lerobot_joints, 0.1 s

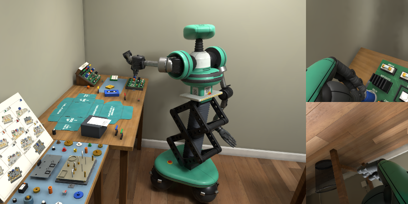R joints -22 8 0 49 0 -80 40, -201 -287 451, -95 32 -1, -20 -63 -75, 96, tips 15 -12 123, 21 106 124, 4 106 125, -13 107 122, -28 104 102. L joints 93 29 -87 56 114 -63 -55, 642 115 876, 1 1 -100, -27 96 1, 0, tips 15 -44 124, 24 -52 125, 6 -50 125, -9 -41 59, -21 -40 53. Torso joints 209. Base. Camera -1007 1406 1546, 67 -62 -41, -66 -75 7
{"right_j1.pos": -22.0, "right_j2.pos": 8.0, "right_j3.pos": -0.3, "right_j4.pos": 49.0, "right_j5.pos": -0.1, "right_j6.pos": -79.5, "right_j7.pos": 40.4, "right_grip.pos": 100, "right_thumb_x.pos": 15.0, "right_thumb_y.pos": -12.1, "right_thumb_z.pos": 123.0, "right_index_x.pos": 21.1, "right_index_y.pos": 105.7, "right_index_z.pos": 124.2, "right_middle_x.pos": 4.0, "right_middle_y.pos": 106.4, "right_middle_z.pos": 125.3, "right_ring_x.pos": -12.5, "right_ring_y.pos": 106.8, "right_ring_z.pos": 121.6, "right_little_x.pos": -28.1, "right_little_y.pos": 104.4, "right_little_z.pos": 102.2, "left_j1.pos": 92.6, "left_j2.pos": 29.5, "left_j3.pos": -86.6, "left_j4.pos": 56.4, "left_j5.pos": 114.3, "left_j6.pos": -62.9, "left_j7.pos": -55.4, "left_grip.pos": 0, "left_thumb_x.pos": 15.5, "left_thumb_y.pos": -43.6, "left_thumb_z.pos": 124.3, "left_index_x.pos": 23.6, "left_index_y.pos": -52.2, "left_index_z.pos": 125.1, "left_middle_x.pos": 6.0, "left_middle_y.pos": -49.6, "left_middle_z.pos": 124.9, "left_ring_x.pos": -9.5, "left_ring_y.pos": -40.5, "left_ring_z.pos": 58.6, "left_little_x.pos": -21.3, "left_little_y.pos": -40.2, "left_little_z.pos": 53.4, "t1.pos": 208.6, "forward.pos": 0.0, "left.pos": 0.0, "turn_left.pos": 0.0}

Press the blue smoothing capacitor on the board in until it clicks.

{"right_j1.pos": -22.4, "right_j2.pos": 8.1, "right_j3.pos": -0.3, "right_j4.pos": 49.8, "right_j5.pos": -0.1, "right_j6.pos": -79.9, "right_j7.pos": 40.4, "right_grip.pos": 100, "right_thumb_x.pos": 14.9, "right_thumb_y.pos": -12.0, "right_thumb_z.pos": 123.1, "right_index_x.pos": 21.1, "right_index_y.pos": 105.6, "right_index_z.pos": 124.2, "right_middle_x.pos": 3.9, "right_middle_y.pos": 106.3, "right_middle_z.pos": 125.3, "right_ring_x.pos": -12.6, "right_ring_y.pos": 106.7, "right_ring_z.pos": 121.6, "right_little_x.pos": -28.1, "right_little_y.pos": 104.4, "right_little_z.pos": 102.2, "left_j1.pos": 92.9, "left_j2.pos": 30.0, "left_j3.pos": -86.4, "left_j4.pos": 57.2, "left_j5.pos": 113.9, "left_j6.pos": -63.6, "left_j7.pos": -54.7, "left_grip.pos": 0, "left_thumb_x.pos": 16.6, "left_thumb_y.pos": -54.7, "left_thumb_z.pos": 120.4, "left_index_x.pos": 22.5, "left_index_y.pos": -47.8, "left_index_z.pos": 123.4, "left_middle_x.pos": 5.8, "left_middle_y.pos": -45.2, "left_middle_z.pos": 122.0, "left_ring_x.pos": -9.5, "left_ring_y.pos": -41.0, "left_ring_z.pos": 57.3, "left_little_x.pos": -21.2, "left_little_y.pos": -40.8, "left_little_z.pos": 52.1, "t1.pos": 207.6, "forward.pos": 0.0, "left.pos": -0.1, "turn_left.pos": 0.0}
